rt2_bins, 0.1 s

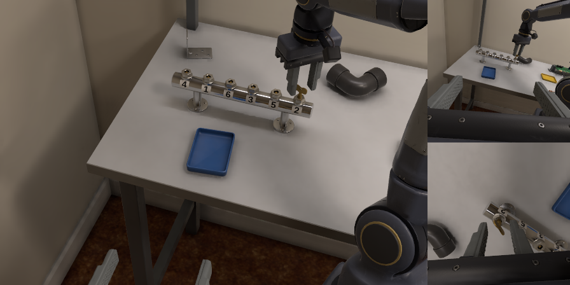R 279 -495 120, 0 0 -100, 77 64 0, 34. L 360 46 255, 9 -98 -18, -99 -12 13, 110. Camera 185 394 894, 20 -65 -73, -95 -31 2

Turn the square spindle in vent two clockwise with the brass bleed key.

0 128 128 128 128 128 128 255 128 128 128 128 128 128 0
